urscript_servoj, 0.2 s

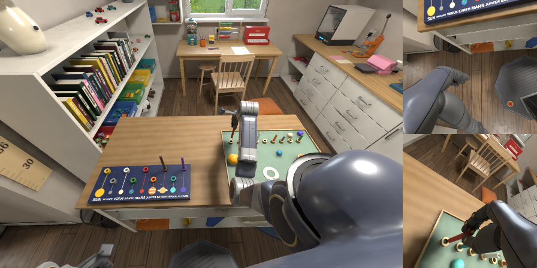R joints 20 31 13 84 -7 -77 -1, 535 -451 152, 0 0 -100, 84 -54 0, 4, tips 15 38 125, 24 55 126, 7 58 126, -10 41 62, -21 40 56. L joints 10 -25 0 140 0 -110 0, 187 214 136, -52 -9 -85, -84 -14 53, 96, tips 15 12 123, 21 -106 124, 4 -106 125, -13 -107 122, -28 -104 102. Torso joints 650. Base. Head -26 48. Camera 103 -36 729, 60 -30 -74, -45 -90 0
servoj([0.3440, 0.5347, 0.2209, 1.4607, -0.1196, -1.3372, -0.0100]) # right
rq_move(246) # right
set_thumb([0.015, 0.038, 0.125]) # right
set_index([0.024, 0.055, 0.126]) # right
set_middle([0.007, 0.058, 0.126]) # right
set_ring([-0.010, 0.041, 0.062]) # right
set_little([-0.021, 0.040, 0.056]) # right
servoj([0.1766, -0.4401, 0.0050, 2.4457, 0.0055, -1.9163, -0.0066]) # left
rq_move(0) # left
set_thumb([0.015, 0.012, 0.123]) # left
set_index([0.021, -0.106, 0.124]) # left
set_middle([0.004, -0.106, 0.125]) # left
set_ring([-0.013, -0.107, 0.122]) # left
set_little([-0.028, -0.104, 0.102]) # left
set_torso([0.650])
set_base([0.000, 0.000, 0.0000])
set_head([-0.4615, 0.8374])

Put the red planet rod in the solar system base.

servoj([0.3455, 0.5540, 0.2193, 1.4749, -0.1219, -1.3721, -0.0134]) # right
rq_move(255) # right
set_thumb([0.016, 0.045, 0.123]) # right
set_index([0.023, 0.051, 0.125]) # right
set_middle([0.006, 0.055, 0.125]) # right
set_ring([-0.010, 0.042, 0.060]) # right
set_little([-0.021, 0.041, 0.055]) # right
set_head([-0.4600, 0.8365])
